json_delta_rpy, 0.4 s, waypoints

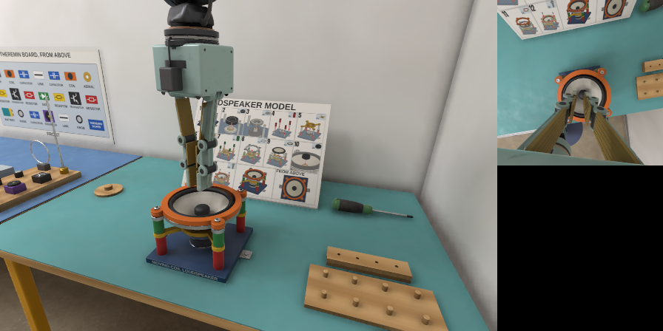R 541 -325 160, 0 0 -100, -32 -95 0, 18. Camera 96 -565 375, 89 27 -36, 30 -95 2

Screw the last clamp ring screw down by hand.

{"arm": {"position": {"x": 14.1, "y": 14.3, "z": 0.3}, "rotation": {"roll": -0.2, "pitch": -0.3, "yaw": 35.9}}}
